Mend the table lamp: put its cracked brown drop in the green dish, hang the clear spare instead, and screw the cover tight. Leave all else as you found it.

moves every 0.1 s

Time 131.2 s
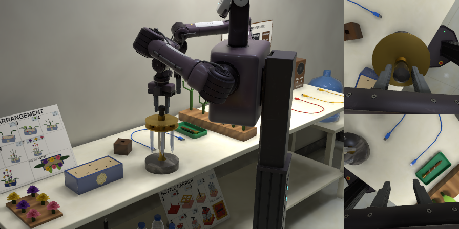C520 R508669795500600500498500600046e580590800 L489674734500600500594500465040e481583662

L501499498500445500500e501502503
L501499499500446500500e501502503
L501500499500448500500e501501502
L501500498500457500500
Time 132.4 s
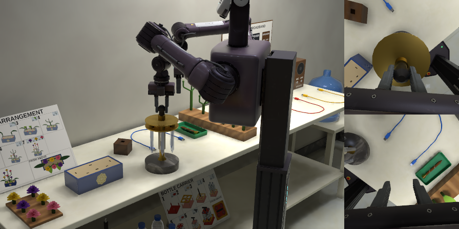C520 R508669795500600500498500600046e580590800 L490674734500600500598500479031e485578663

L501500498500555500500
L500500498500554500500
L500500498500554500500e514486504
L500500498500554500500e512489504
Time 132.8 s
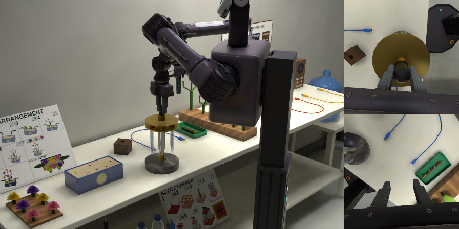C520 R508669795500600500498500600046e580590800 L490674734500600500551500414031e490571664

L500500498500555500500e504498503
L500500498500555500500e501501502
L500500498500554500500e500502502
L500500498500554500500e500502502
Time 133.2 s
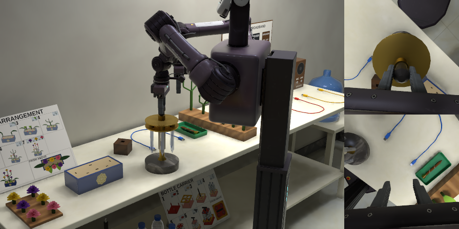C520 R508669795500600500498500600046e580590800 L490674734500600500471500404031e491569664

L500500498500555500500e500503502
L500500498500555500500e499504502
L500500498500554500500e500503503
L500500498500554500500e502500503
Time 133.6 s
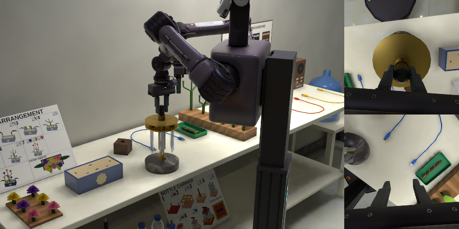C520 R508669795500600500498500600046e580590800 L490674734500600500410500457031e491570664

L500500498500555500500e501501503
L501500498500555500500e501502503
L501500498500555500500e500503503
L501500498500555500500e499504503
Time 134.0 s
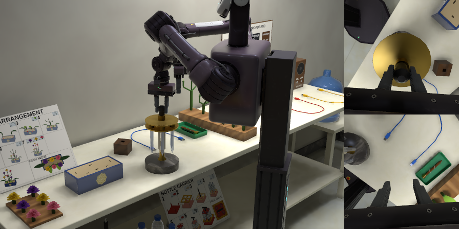C520 R508669795500600500498500600046e580590800 L489674734500600500407500538031e491570664

L501500498500555500500e500503503
L501500498500554500500e503501503
L501500498500555500500e501502503
L501500498500555500500e500503503
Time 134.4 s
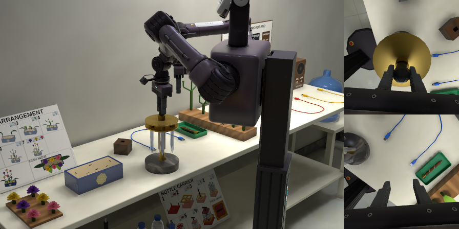C520 R508669795500600500498500600046e580590800 L489674734500600500456500590031e491570664

L501500498500553500500e500503503
L501500498500543500500
L501500498500531500500e502501503
L501500498500516500500
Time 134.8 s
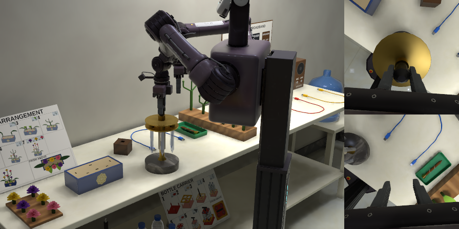C520 R508669795500600500498500600046e580590800 L489674734500600500530500596031e492569664

L501500498500505500500
hold
hold
L501500498500488500510
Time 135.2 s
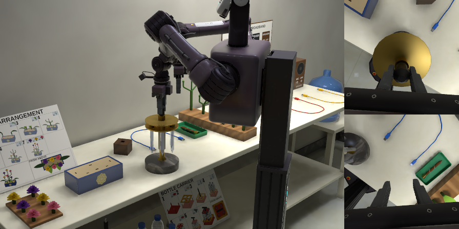C520 R508669795500600500498500600046e580590800 L489674734500600500534500594031e492569664

L501500498500475500500
L501500498500461500500
L501500498500450500500
L501500498500446500500
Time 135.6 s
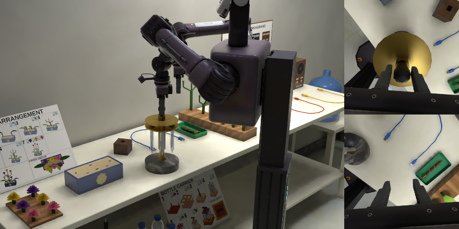C520 R508669795500600500498500600046e580590800 L490675734500600500480500598041e488574663

L500499499500445500500
L500499499500445500500
L501499499500446500500
L501499499500446500500
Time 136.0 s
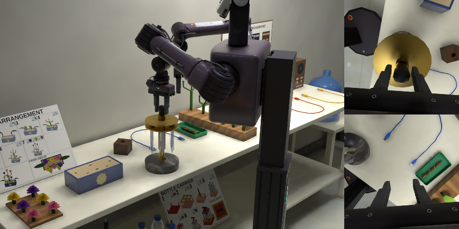C520 R508669795500600500498500600046e580590800 L489675734500600500420501560041e483581663

L501499498500445500500e497509502
L501500498500445501500e499504501
L501499498500446501500e501501502
L501499499500446500500e501501502
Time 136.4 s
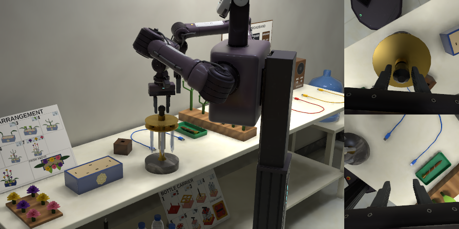C520 R508669795500600500498500600046e580590800 L490675734500600500402500481041e481583662

L500500499500445500500e500503502
L501500498500445500500e501501502
L501499498500446500500e502499502
L501499498500446500500e501501502
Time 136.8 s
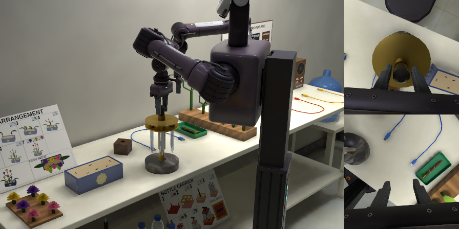C520 R508669795500600500498500600046e580590800 L490675734500600500457500410041e481583662

L501499499500445500500e501501502
L500500499500445500500e501502502
L500500498500446500500e501501502
L501499498500446500500e501501502
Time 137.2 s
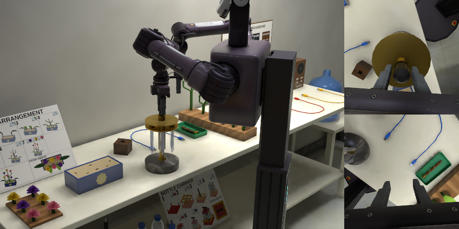C520 R508669795500600500498500600046e580590800 L489675734500600500537500407041e481583662

L501499498500445500500e501503504
L501499499500445500500e501501502
L500499499500445500500e503499504
L501499498500446500500e502500503
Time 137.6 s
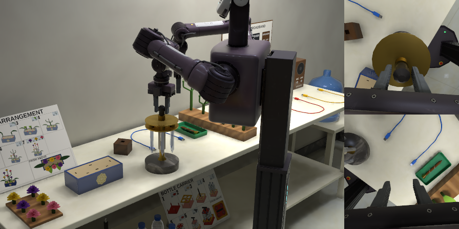C520 R508669795500600500498500600046e580590800 L489675734500600500594500465041e481583662

L501499498500446500500e501501502
L501500498500445500500e499505502
L500500498500447500500e501503503
L501499499500457500500
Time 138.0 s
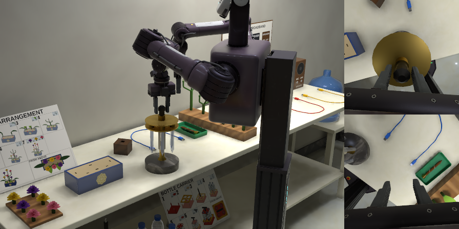C520 R508669795500600500498500600046e580590800 L489675734500600500589500545041e481584662

L501499499500471500483e500504502
L501500498500495500500
L501499498500519500500
L501499499500538500500
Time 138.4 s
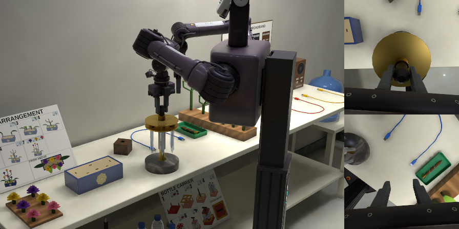C520 R508669795500600500498500600046e580590800 L490675734500600500584500555031e481584662

L501499498500549500500e508486502
L501499498500554500500
L501499498500555500500
L501499498500555500490e512485503
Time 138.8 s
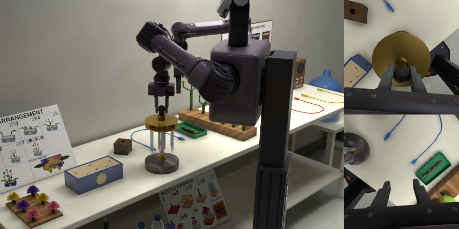C520 R508669795500600500498500600046e580590800 L490675734500600500598500479031e485578663

L501499498500555500500
L501499498500554500500e514485504
L501499498500554500500
L500499498500555500500e509493503
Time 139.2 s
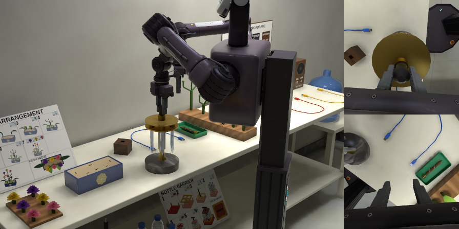C520 R508669795500600500498500600046e580590800 L490675734500600500560500420031e490571664

L500499498500555500500e504498502
L500499498500554500500e501502502
L500499498500554500500e501502503
L500499498500555500500e501502503
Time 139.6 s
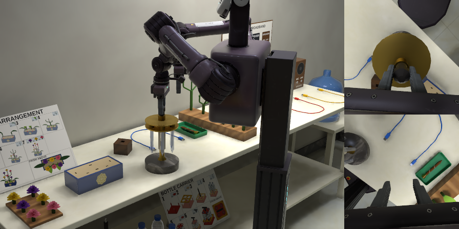C520 R508669795500600500498500600046e580590800 L490675734500600500471500404031e491570664

L500499498500555500500e501502503
L500499498500554500500e500502503
L500499498500554500500e501501503
L501499498500555500500e500503503
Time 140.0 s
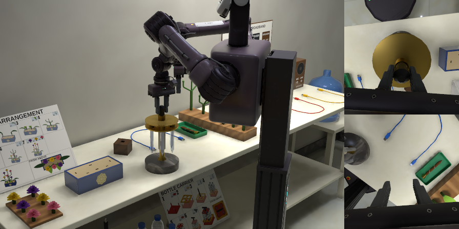C520 R508669795500600500498500600046e580590800 L490675734500600500415500448031e491570664

L501499498500555500500e501502503
L501499498500555500500e501502503
L501499498500555500500e501502503
L501499498500555500500e501502503
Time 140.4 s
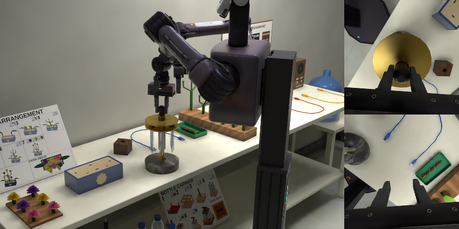C520 R508669795500600500498500600046e580590800 L490675734500600500407500538031e491570664

L501499498500554500500e502502503
L501499498500554500500e500503502
L501499498500555500500e501502503
L501499498500555500500e502500503
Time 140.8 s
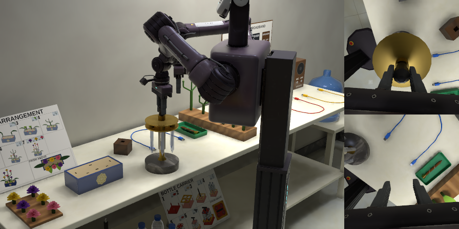C520 R508669795500600500498500600046e580590800 L489675734500600500465500594031e491570664

L501499498500553500500e501501503
L501499498500543500500e500502502
L501499498500531500500
L501499498500517500500
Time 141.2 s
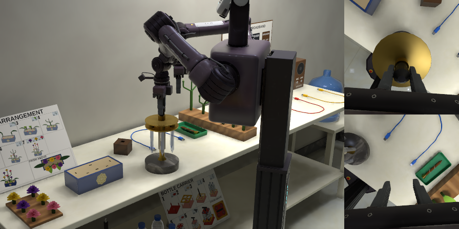C520 R508670795500600500498500600046e580590800 L489675734500600500529500596031e491569664

hold
hold
L501499498500488500510
L501499498500475500500
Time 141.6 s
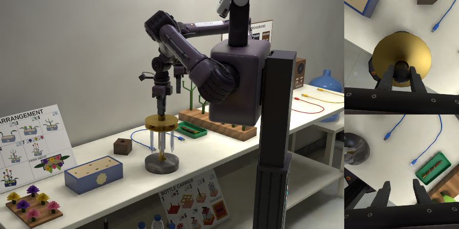C520 R508669795500600500498500600046e580590800 L489675734500600500532500595031e491570664

L501499498500463500500
L501499498500453500500
L501499498500448500500
L500500499500447500500
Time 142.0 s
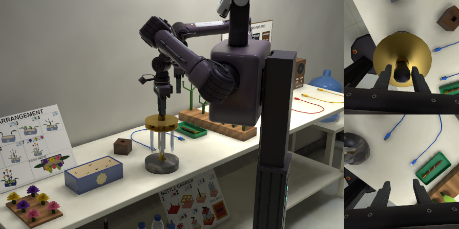C520 R508669795500600500498500600046e580590800 L490675734500600500462500593041e487575663

L500500499500447500500
L500499499500447500500
L501499498500447500500
L501499498500447500500
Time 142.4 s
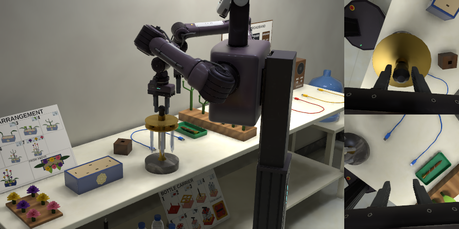C520 R508669795500600500498500600046e580590800 L489675734500600500407500537041e482582662

L501500499500448501500e498508502
L501500499500448501500e502501503
L501499499500447500500e502500502
L501499498500447500500e502499502
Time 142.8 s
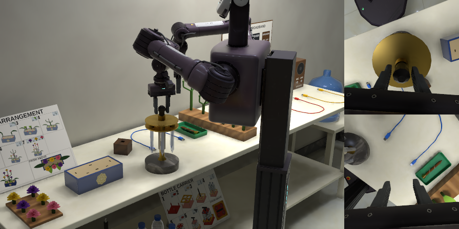C520 R508669795500600500498500600046e580590800 L490675734500600500409500459041e481584663

L500499498500447500500e502499502
L501499498500447500500e500502502
L501499498500447500500e501501502
L501500499500447500500e501501502
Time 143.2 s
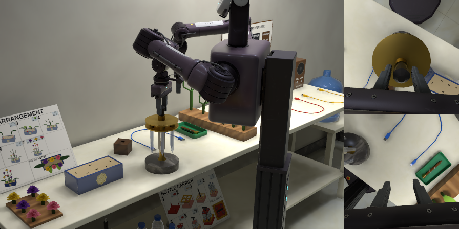C520 R508669795500600500498500600046e580590800 L489675734500600500467500406041e481583662

L501500499500447500500e501502502
L501499499500447500500e501500501
L500499498500447500500e501502503
L500499498500447500500e501501502
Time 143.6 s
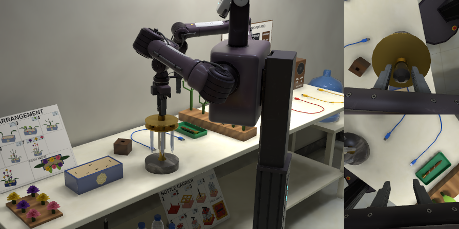C520 R508669795500600500498500600046e580590800 L489675734500600500545500411041e481584662

L501499498500447500500e501501502
L501499498500447500500e501501503
L501500499500447500500e502501503
L501500498500447500500e501503503
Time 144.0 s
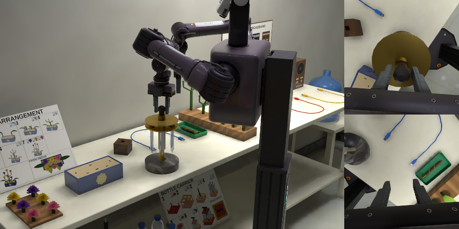C520 R508669795500600500498500600046e580590800 L490675734500600500596500471041e481583662

L501499498500448500500e501501502
L500499499500449500500e500503502
L501500499500458500500
L501500498500472500474e500504502
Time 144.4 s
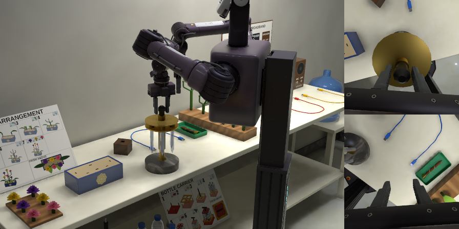C520 R508669795500600500498500600046e580590800 L490675734500600500591500542041e481585662

L500499498500495500500
L501498498500518500500
L502499499500537500500e507489502
L501500499500549500500
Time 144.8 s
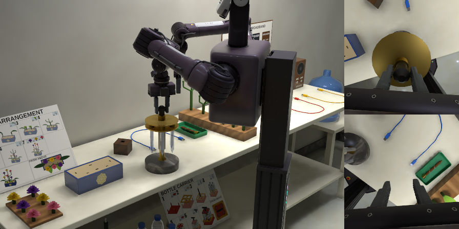C520 R508669795500600500498500600046e580590800 L490675734500600500597500524031e482582663

L500500499500553500500
L501500499500554500500e511485503
L501500498500554500500
L501500498500554500500
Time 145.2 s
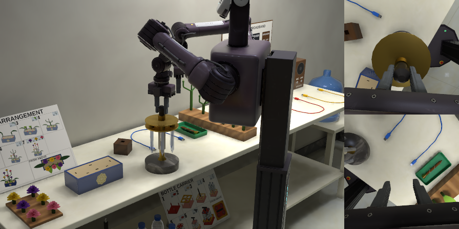C520 R508669795500600500498500600046e580590800 L489675734500600500584500446031e486576663

L501500498500554500500e513486504
L501500498500554500500
L501500498500553500500e509493503
L501500498500553500500e504499502
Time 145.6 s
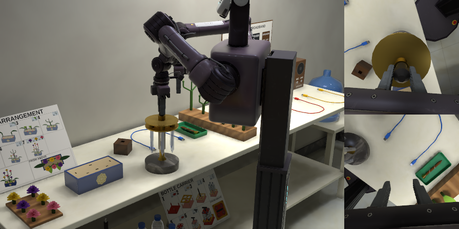C520 R508670795500600500498500600046e580590800 L489675734500600500518500402031e491570664

L501500498500554500500e500502502
L501500498500554500500e500502503
L501500498500554500500e500502502
L501500498500554500500e500503502
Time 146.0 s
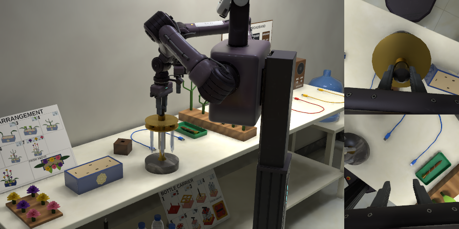C520 R508669795500600500498500600046e580590800 L489675734500600500449500414031e491570664

L501500498500554500500e500503502
L501500498500554500500e500502502
L501500498500553500500e499503502
L501500498500553500500e501502503
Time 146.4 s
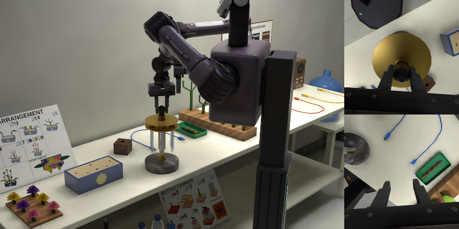C520 R508669795500600500498500600046e580590800 L490675734500600500401500489031e491570664

L501500498500554500500e502501503
L501500498500554500500e501502502
L500500498500554500500e499504502
L500500498500554500500e499503502
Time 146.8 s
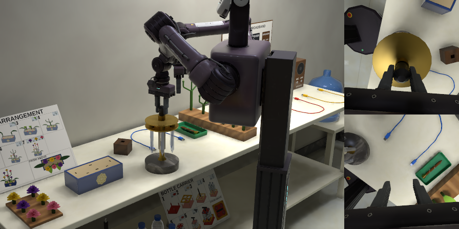C520 R508670795500600500498500600046e580590800 L490675734500600500418500557031e491570664

L500500498500554500500e501501503
L500500498500553500500e502501503
L501500498500544500500e502501503
L502500498500532500500e500503503
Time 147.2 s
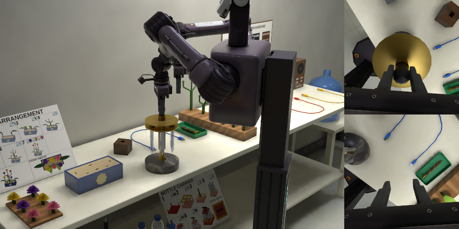C520 R508669795500600500498500600046e580590800 L489675734500600500487500599031e491570664

L503500498500519500500
hold
hold
hold
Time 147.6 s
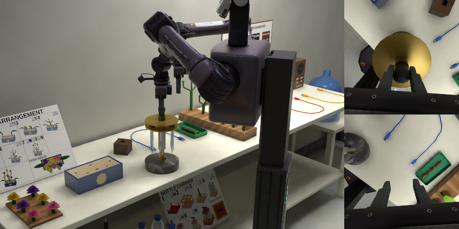C520 R508669795500600500498500600046e580590800 L489675734500600500502500600031e491570664

L502500498500509500500
L502500498500517500500e501502503
L502500498500520500500e498505502
L501500498500519500500
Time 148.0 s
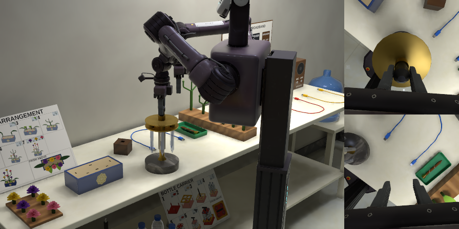C520 R508669795500600500498500600046e580590800 L489675734500600500517500599031e491570664

L500500498500512500500
hold
hold
L501500498500501500517
hold
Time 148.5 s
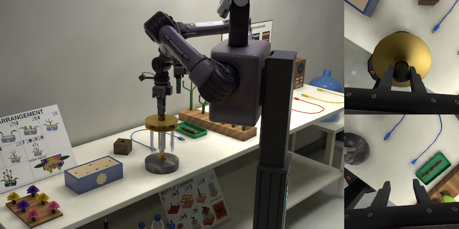C520 R508669795500600500498500600046e580590800 L489675734500600500529500596030e491570664

hold
hold
L501499499500501500500
hold
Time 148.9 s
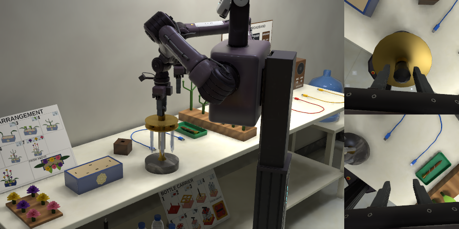C520 R508669795500600500498500600046e580590800 L490675734500600500531500595048e491570664

L500498499
L500493498
L501485498
L501474498
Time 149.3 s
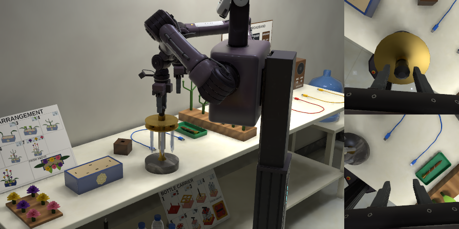C520 R508669795500600500498500600046e580590800 L490671734500600500531500595048e492568663

L501466497
L505469490500497500500
L509476481500493500500
L513483472500488500500
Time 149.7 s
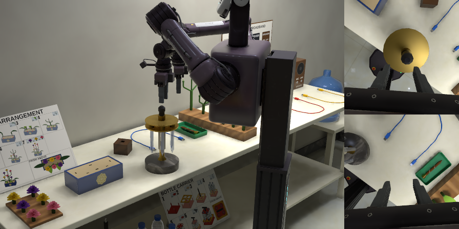C520 R508669795500600500498500600046e580590800 L492659729500600500523500597048e493561657

L516489466500484500500
L517492464500484500500
L516493466500485500500
L513495474499489500500
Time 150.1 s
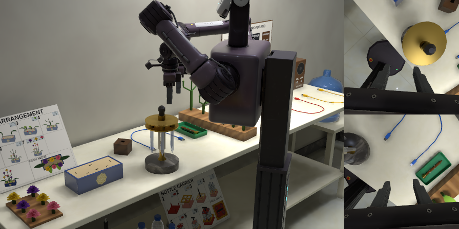C520 R508669794500600500498500600046e580590800 L499655714499600500500500600048e489558644

L508497484499493500500
L504498493
L502499497
hold
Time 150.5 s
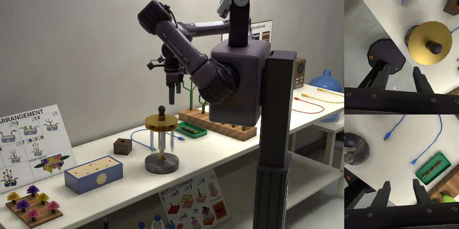C520 R508669795500600500498500600046e580590800 L500655712499600500496500600048e488558641

hold
hold
hold
hold
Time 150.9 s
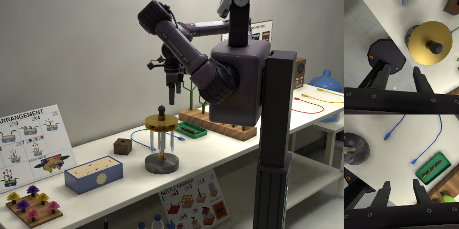C520 R508669795500600500498500600046e580590800 L500655711499600500496500600048e488558641

hold
hold
hold
hold
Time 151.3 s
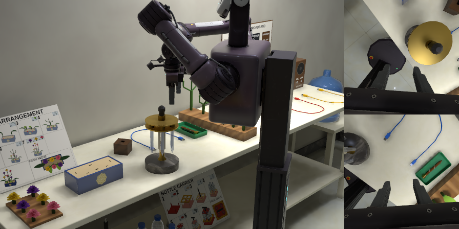C520 R508669795500600500498500600046e580590800 L500655712500600499496500600048e488558641

done
